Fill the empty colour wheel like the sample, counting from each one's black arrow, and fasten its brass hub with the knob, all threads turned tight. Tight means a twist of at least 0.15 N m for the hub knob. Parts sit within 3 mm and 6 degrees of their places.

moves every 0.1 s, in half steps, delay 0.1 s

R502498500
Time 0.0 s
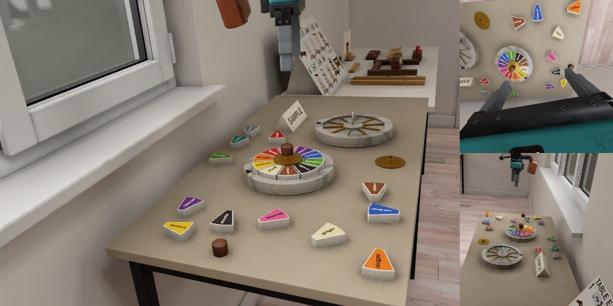C522 R523540445500600500478500402110

E506510
E520534
E536560
E545574
E539564
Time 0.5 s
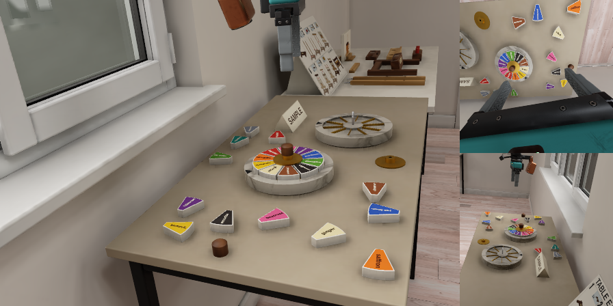C522 R523540445500600500478500403110

hold
hold
hold
hold
hold
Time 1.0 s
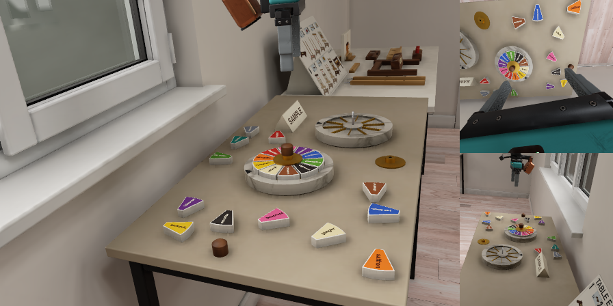C522 R523540445500600500478500403110

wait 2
R500502498506506501460
R497508495513516503500
R489518490527530512500
R484528488539540521500
R479534486545546536500
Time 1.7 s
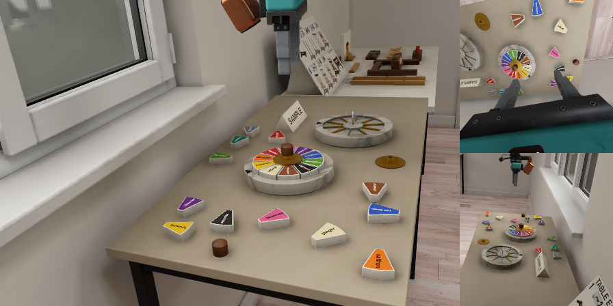C522 R521543445497599510467508406070

R476538483545546549500
R472544480542542559500
R469550476539540565500
R469560473533538563500
R471566469526538559500
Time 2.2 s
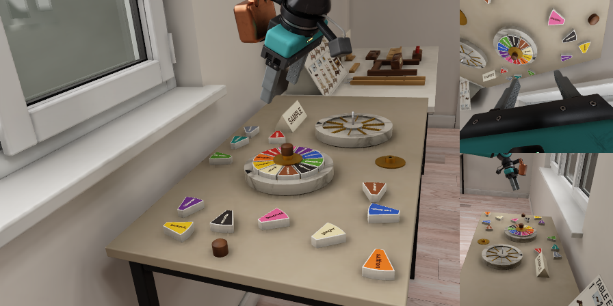C522 R516552441471585544433515427070

R473576467522538548500
R475586468521540540500
R476602469521538534500
R479614471521532533500
R483626474517522526500
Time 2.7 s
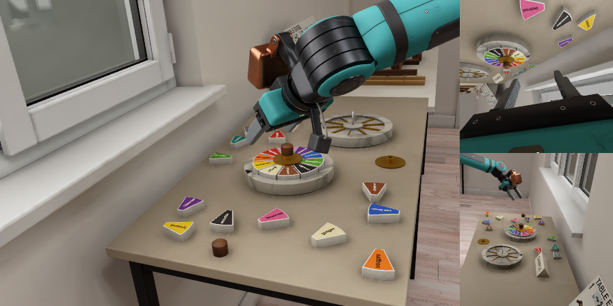C522 R510571434463564567413501451070

R488630480511512517500
R494622486504504504500
R499606493503502495500
R504576497500500491500
R503550499
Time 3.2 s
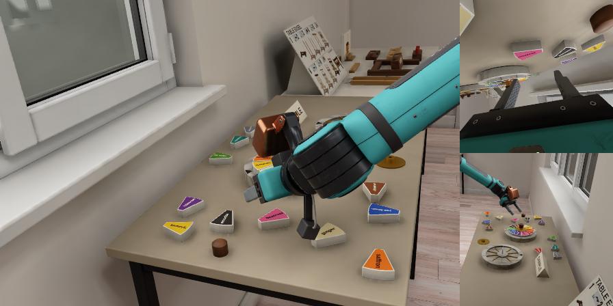C522 R507597431464556574410498457070

R504526502500500496500
hold
hold
hold
hold
hold
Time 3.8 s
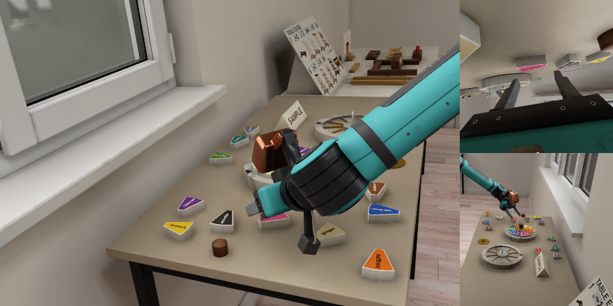C522 R508602431465557574409500457070

hold
R502494501
hold
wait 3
R504506500
R504514500498498499500
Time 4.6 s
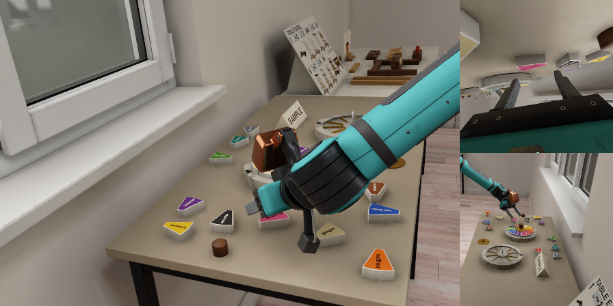C522 R508601431465557574409500457070

R504522500
R503524499
R503522499
R502518501
hold
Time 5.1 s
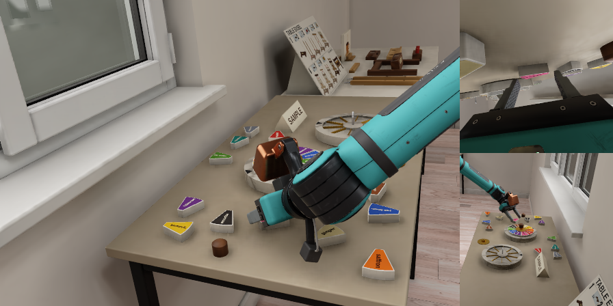C522 R508606431465558574410500457070

hold
hold
hold
R503498499499500502476
hold
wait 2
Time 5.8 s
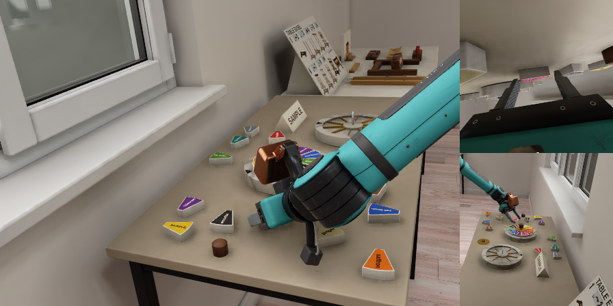C522 R508607431464558573410500457070

hold
hold
R502488501
R502474501
R511452514496500500490
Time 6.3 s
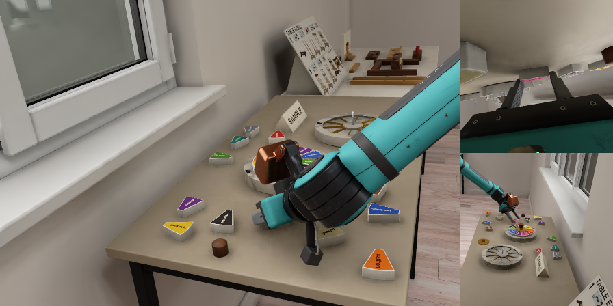C522 R508607431464558573410499457053

R527432537487500494500
R548426567477496487500
R563432590469492481500
R572446604464486483500
R575456609464480487500
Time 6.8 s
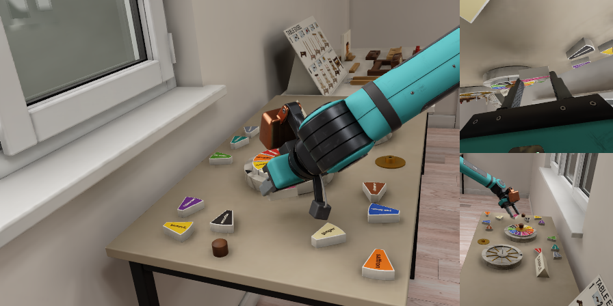C522 R514595440467568566411500455053

R573462611467476494500
R573466610473474503500
R572468612480476509500
R572470616487478515500
R574472620494480518500
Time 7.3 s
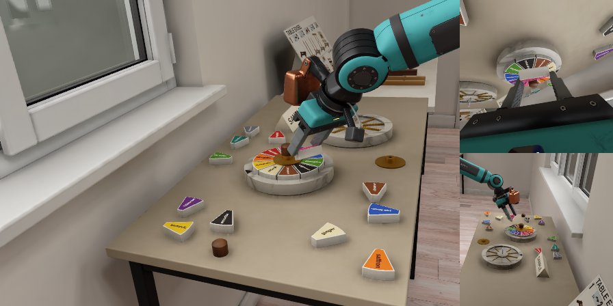C522 R530588464461582542419491442053

R575474622502482520500
R576476622508484519500
R575478624512486516500
R577480626515488514500
R576484628519490513500
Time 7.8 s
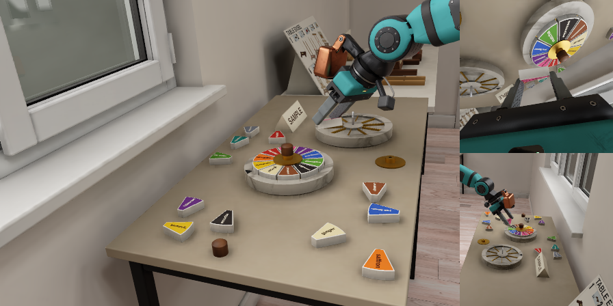C522 R545582490445575536430481431053

R576488627520492512500
R578492627522494512500
R577498627525494510500
R578504629528496508500
R576514627529498504500
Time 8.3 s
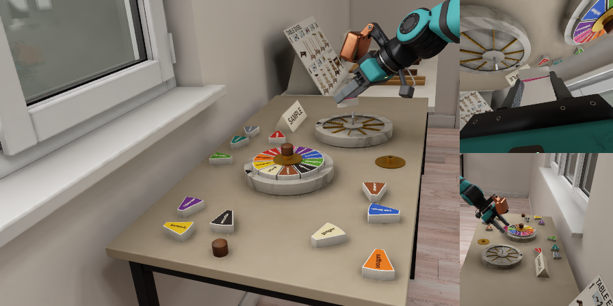C522 R561580518436564542436485425053

R575530622531502500500
R567548608526504497500
R549566579516506495500
R531570547505504493500
R514560520499502493500
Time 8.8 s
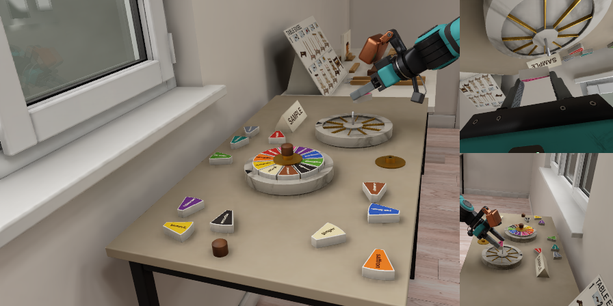C522 R577587543436555554435499424053

R504540505496500495500
R502520499
hold
hold
hold
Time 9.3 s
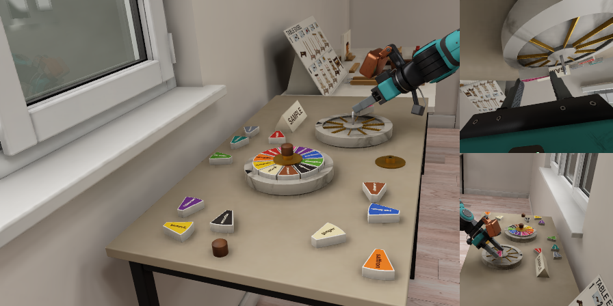C522 R578596545438558554434500424053

hold
hold
R499498496
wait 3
R502498496
R502502496501500502500
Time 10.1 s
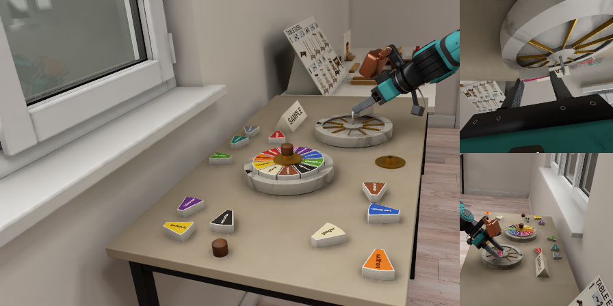C522 R578596545438558553435500424053

R502508496
R503514497
R502516499
R502516499
R502514499
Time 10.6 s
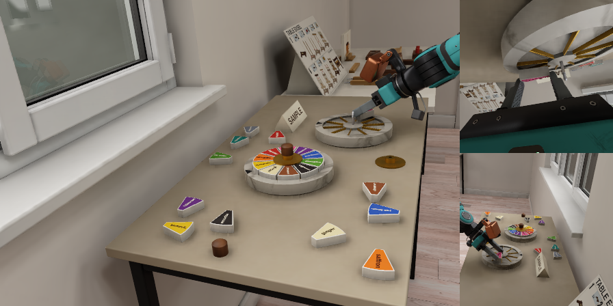C522 R578599545438557554435500424053

R502510499
R502508499
R500506497
hold
hold
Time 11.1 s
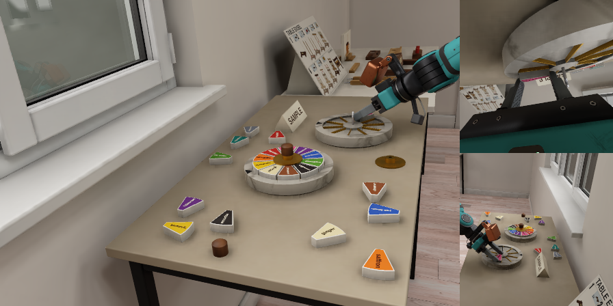C522 R578602545438557554435500424053

hold
R502500499500500500510
R502500499500500500508
hold
hold
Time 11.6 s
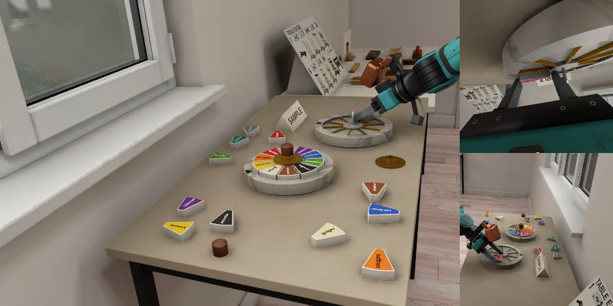C522 R578602545438557554434500425061

R500486497
R500470497
R492440497504496502500
R475408495508490503500
R444396493510480497500
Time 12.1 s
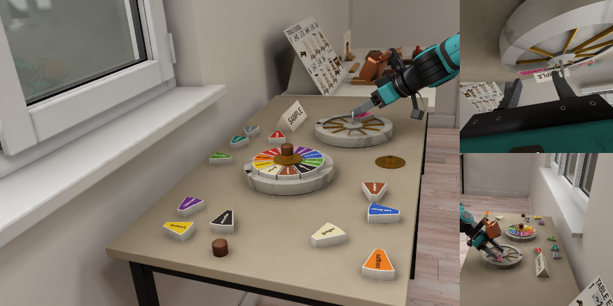C522 R577596545437556554435500424061

R406406487510474487500
R375434483506468475500
R356460480504466468500
R353484478493462459500
R359504474480458452500
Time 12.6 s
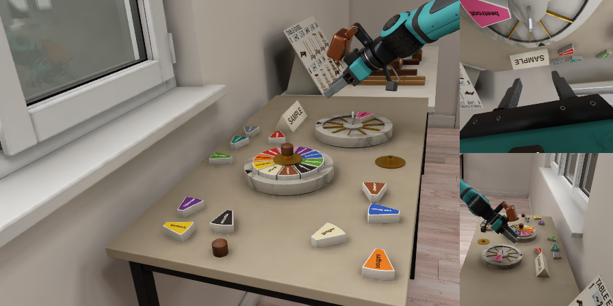C522 R554581542436563543453512412061

R374520474467458441500
R393532476460464432500
R409544478462474424500
R419558480468484419500
R434572484478490427500
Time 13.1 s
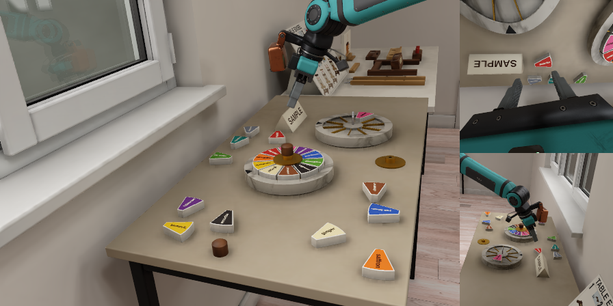C522 R529587537466593510482504402061

R452584490486496441500
R475576494493498463500
R491558495495500478500
R499534496
R501516496
